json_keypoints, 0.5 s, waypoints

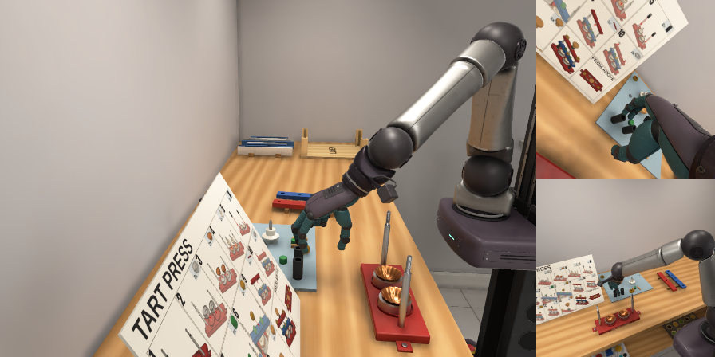R 495 310 94, 1 -16 -99, 99 10 -1, 59, tips 15 10 124, 23 84 126, 6 84 125, -10 41 66, -21 39 60. Base. Camera 540 1051 488, 8 -94 -32, -100 -9 0
{"arm": {"points": [493.5, 329.3, 212.9, 455.4, 306.1, 94.7, 534.1, 314.1, 94.3], "thumb": [15.0, 9.8, 124.4], "index": [23.5, 84.2, 125.7], "middle": [6.4, 83.6, 124.8], "ring": [-9.7, 40.6, 65.6], "little": [-21.0, 38.8, 59.5]}, "base": [0.0, 0.0, 0.000]}

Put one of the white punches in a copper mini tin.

{"arm": {"points": [611.0, 150.3, 216.6, 571.7, 149.9, 96.6, 650.4, 149.3, 96.6], "thumb": [15.1, 10.3, 124.3], "index": [23.4, 84.0, 125.3], "middle": [6.3, 83.7, 124.8], "ring": [-9.8, 40.7, 65.4], "little": [-21.1, 39.3, 59.1]}, "base": [0.0, 0.2, 0.000]}
